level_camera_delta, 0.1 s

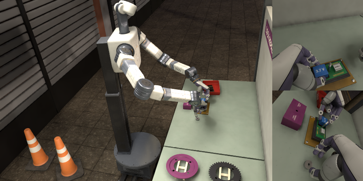R 286 1049 1356, -1 100 0, 56 0 83, 32, tips 15 23 124, 24 70 125, 6 71 125, -10 40 66, -21 39 59. L 359 1044 1509, -19 82 -55, -95 -1 31, 14, tips 15 -26 124, 16 -66 125, 6 -45 63, -10 -43 56, -22 -42 51. Base. Camera 1101, -6 51 85, 99 13 0

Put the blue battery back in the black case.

R500500500500500500501t500499500i500500500m500501500r500500500l500500500 L500500500500500500498t500501500i500499500m500500500r500501500l500500500 B500500500
